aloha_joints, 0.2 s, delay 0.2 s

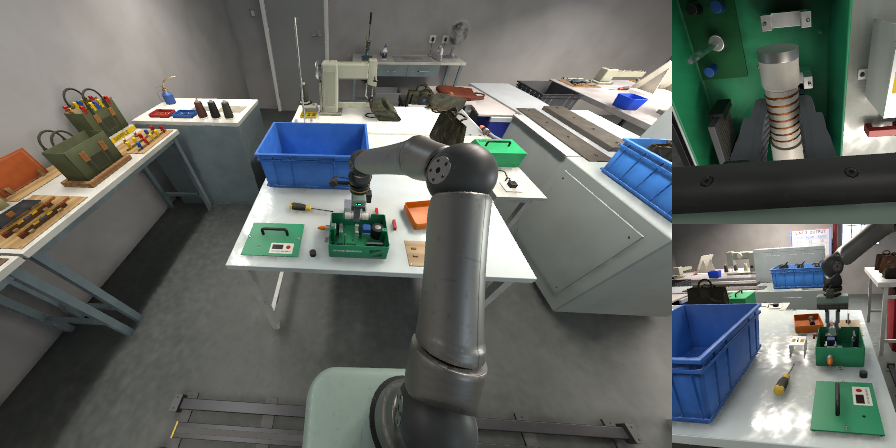R joints 12 43 32 85 -25 59 -62, 619 89 118, 0 0 -100, 100 -3 0, 22. Torso joints 452. Base. Camera 13 152 704, 69 2 -72, 2 -100 0
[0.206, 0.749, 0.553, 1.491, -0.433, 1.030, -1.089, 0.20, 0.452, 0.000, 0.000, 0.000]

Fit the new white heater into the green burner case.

[0.143, 0.823, 0.526, 1.461, -0.459, 0.984, -1.042, 0.00, 0.452, 0.000, 0.000, 0.000]
